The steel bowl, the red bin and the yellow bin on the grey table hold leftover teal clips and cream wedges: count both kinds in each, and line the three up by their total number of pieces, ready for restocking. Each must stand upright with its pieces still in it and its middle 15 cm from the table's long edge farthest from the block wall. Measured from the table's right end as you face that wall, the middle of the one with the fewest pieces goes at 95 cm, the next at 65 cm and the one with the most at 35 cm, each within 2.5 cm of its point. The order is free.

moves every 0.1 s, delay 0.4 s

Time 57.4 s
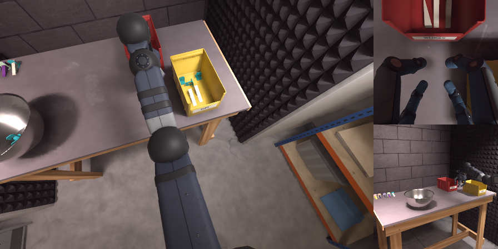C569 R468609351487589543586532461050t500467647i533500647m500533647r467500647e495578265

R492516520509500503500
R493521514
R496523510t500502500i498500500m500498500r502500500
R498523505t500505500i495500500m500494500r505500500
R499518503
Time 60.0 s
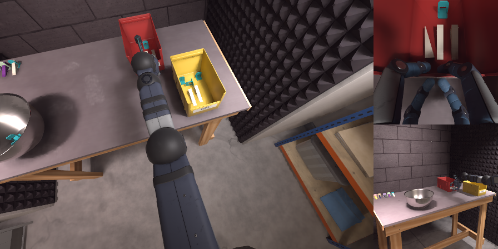C569 R460625369479572566583549472025t500477645i515500644m498518643r483503644e494578264

R500479501503500501500m504497498r508491496e500482499
R499479502e500481499
R499485501e500482499
Re499491501
R500498500t500506497i491502495m504498500r508490496
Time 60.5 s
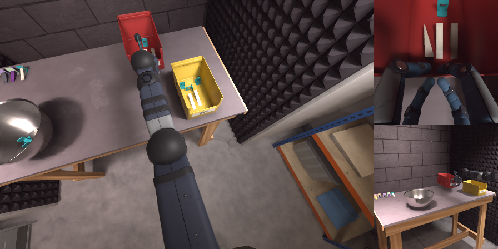C569 R460623369479572566582550472022t500478644i515500644m499516642r484503644e494579264

hold
hold
hold
R503500492
R506503480501500500500
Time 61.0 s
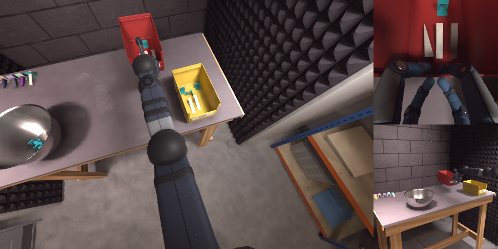C569 R460626369479571567582550473021t500478644i514500644m499516642r484502644e494580264

R511507467500500500500
R513506460500499500500t500504499i491500495m501496498r510498495
R515507454499499499500
R516507452
R515507452499500500500
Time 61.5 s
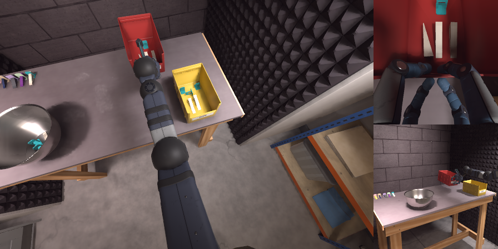C569 R462627365479571567582550473020t500480643i514500644m499515642r484502644e496590260

R516508452499500500500
R516508452499500500500
R516507451499500500500
R516507452499500499500
R516508452499500499500
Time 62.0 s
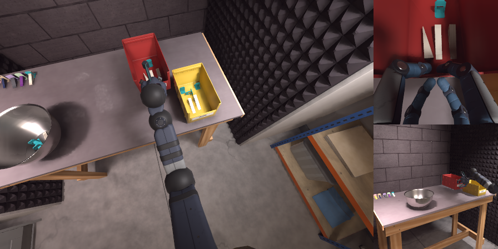C569 R469630343479573565583548473020t500479644i514499644m499516642r485504643e501615244

R516508453499501500500
R514507456499500500500
R511505465499500500500
R508504475
R504502487500500500500
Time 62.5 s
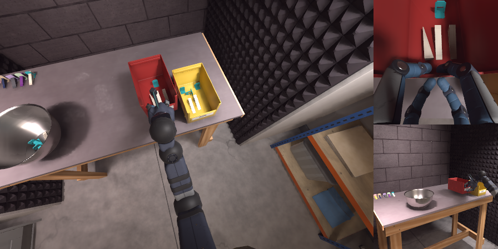C569 R477634317480576562584546471020t500479644i514499644m498516642r485504643e507629226

hold
hold
hold
B500501500
B500506500
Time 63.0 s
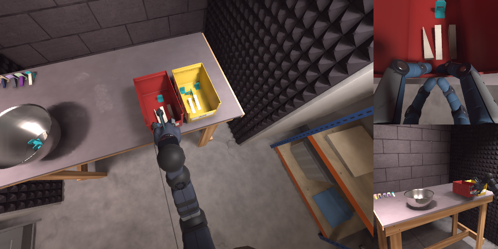C569 R484637298480578560584545469020t500479644i514499644m498516642r485504643e511635214

B500517500
B500530500
B500541500
B499550500
B499558500
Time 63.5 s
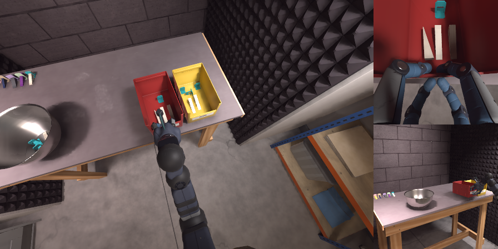C569 R484637297481578559584544469020t500479644i514499644m498516642r485504643e511635214

Rm502495498r507495497 B500562500
B500564500
B499562500
B499559500
B500552500
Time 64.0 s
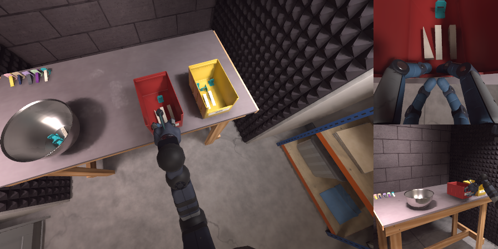C569 R484637297480578559584544469020t500479644i514499644m498516642r486505643e511634214

B500543500
B500532500
B500521500
hold
hold
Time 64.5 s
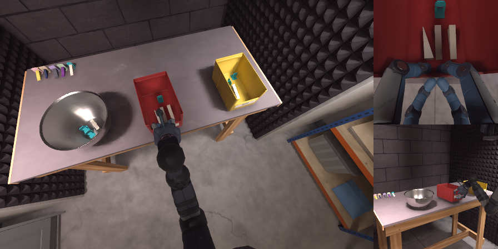C569 R483637297480578559584545469020t500479644i514498644m498515642r486505643e511635214

hold
R502503507501502501500 B500501500
R503508514501504500500
R503512512502504500500m503496498
R502513505
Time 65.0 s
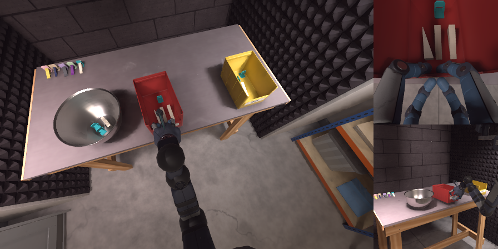C569 R484637297481578559584544469020t500479644i514498644m498515642r486505643e511635214

R501512500
R500510500500500500500t500503499i493502497m502497499r505497498
R500507500t500501500i498501499m500499500r501499500
R500507500t500499500i501501500m499501501r499500501
Rt500499500m499502501r497500501
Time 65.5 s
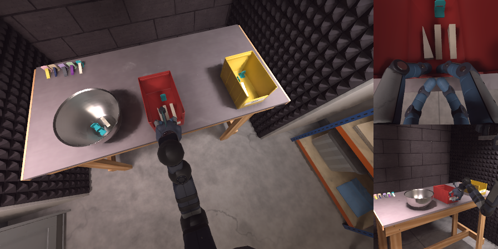C569 R485642302484578560583544465019t500480644i514498644m498515642r486504643e512635214

Rt500498500i501502500
R500503499i501502500m500502500r497499500
Rt500496500i503502500m501504500r496499500
Rt500492501i511502501m501510502r488498502
Rt500490502i518503502m501513503r486497503
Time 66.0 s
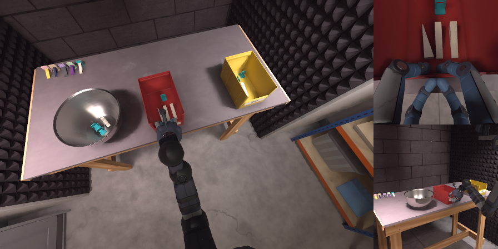C569 R485645302484578560583544465020t500479644i515497644m498515642r486505642e513635213

Rt500492502i520503503m501512504r487497504
R500499500i511502502m501509503
R500498500t500499501i503500501r495498502
R500493500i498500500
R500485499r498499500
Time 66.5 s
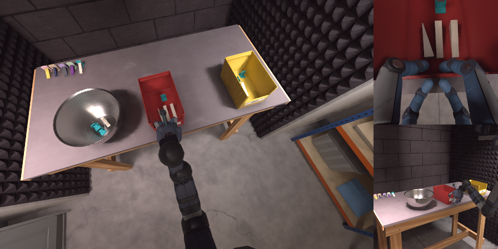C569 R485646302484578560583544465036t500471645i524499645m499523643r476503644e513635212

R501477497
R502470495
R501467495
R500467497
R498471506
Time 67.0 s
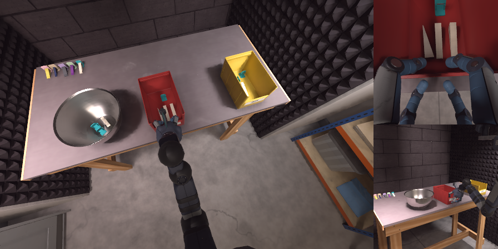C569 R485642302483578560583544465049t500467647i534500647m499532646r468500647e512635214

R494476523498499500500
R490480537497499499500
R487479545496499498500
R486479547493499498500
R487479548490499497500
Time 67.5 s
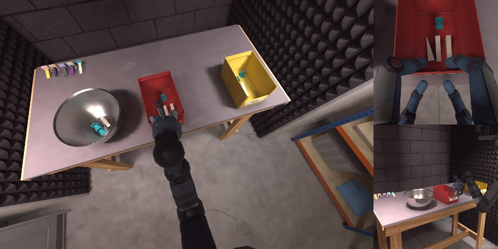C569 R485626301483578561583544466049t500467647i533500646m500532646r467500647e509630224

R493481542489500497500
R503485533490502497500
R517491524493504498500
R532496518497507499500
R537499512499508500500
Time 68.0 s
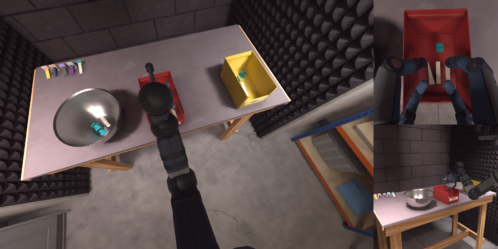C569 R479615324485585550585537462049t500467647i533500646m500532646r467500647e501611248

R531500508500506500500
R519500505501504500500
R509500502
hold
hold
